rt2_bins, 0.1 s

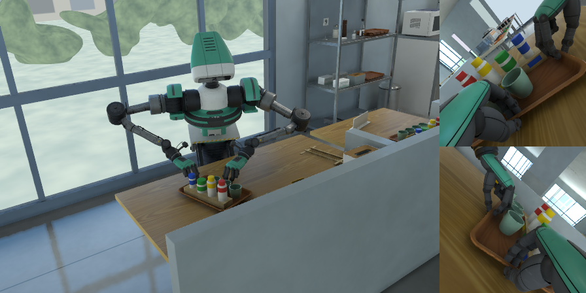R 425 -153 18, 27 23 -94, 72 59 35, 3, tips 15 38 124, 23 56 125, 6 56 125, -10 43 56, -22 42 51. L 483 9 17, 19 -23 -95, -60 74 -30, 3, tips 15 -41 124, 24 -59 125, 6 -59 125, -10 -42 56, -22 -42 51. Base. Camera 2133 -220 913, -91 11 -39, 14 99 -6

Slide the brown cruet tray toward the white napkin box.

0 124 126 128 127 129 135 255 128 128 128 128 128 128 128 128 128 128 128 128 128 128 128 120 127 128 127 127 135 255 128 128 128 128 128 128 128 128 128 127 127 128 128 128 128 128 128 128
